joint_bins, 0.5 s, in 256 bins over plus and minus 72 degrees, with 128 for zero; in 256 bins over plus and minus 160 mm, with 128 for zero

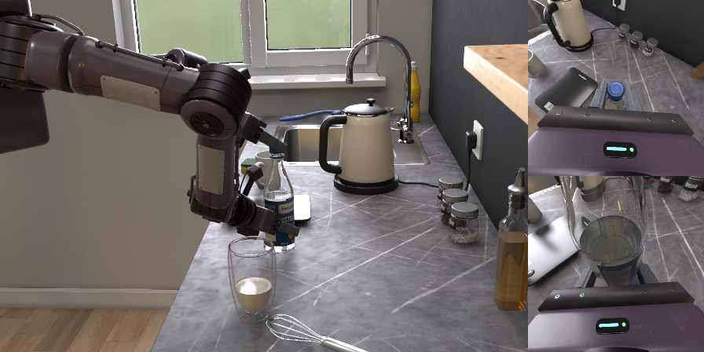R joints 72 50 -131 98 27 -43 -86, 570 -227 51, 85 6 -52, 7 -100 0, 65. L joints 70 -12 -81 72 -50 -70 -55, 562 -226 242, 79 -16 -59, -20 -98 0, 30. Torso joints 892. Camera -281 -1250 621, 59 74 -32, 78 -63 -4

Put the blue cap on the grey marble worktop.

128 128 128 128 128 128 128 128 128 128 129 128 127 127 128 0 128
